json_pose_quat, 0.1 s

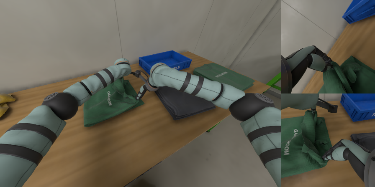R 578 17 72, -29 57 -77, 88 -16 -45, 0, tips 11 40 104, 18 38 104, 1 45 107. L 791 143 72, 26 22 -94, -91 -28 -31, 0, tips 11 -31 105, 18 -42 106, 5 -43 106. Base. Head 0 28. Camera 233 0 442, 72 0 -70, 0 -100 0
{"right": {"position": [0.578, 0.017, 0.072], "rotation": [0.338, -0.761, -0.552, -0.054], "gripper": 0.000, "thumb": [0.011, 0.040, 0.104], "index": [0.018, 0.038, 0.104], "middle": [0.001, 0.045, 0.107]}, "left": {"position": [0.791, 0.143, 0.072], "rotation": [0.167, -0.799, 0.577, -0.039], "gripper": 0.000, "thumb": [0.011, -0.031, 0.105], "index": [0.018, -0.042, 0.106], "middle": [0.005, -0.043, 0.106]}, "base": [0.000, 0.000, 0.000], "head": [0.001, 0.488]}

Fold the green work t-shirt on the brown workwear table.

{"right": {"position": [0.580, 0.013, 0.067], "rotation": [0.340, -0.760, -0.551, -0.055], "thumb": [0.017, 0.070, 0.088], "index": [0.015, 0.021, 0.094], "middle": [0.005, 0.030, 0.099]}, "left": {"position": [0.792, 0.141, 0.068], "thumb": [0.016, -0.063, 0.089], "index": [0.015, -0.021, 0.094], "middle": [0.004, -0.031, 0.099]}}
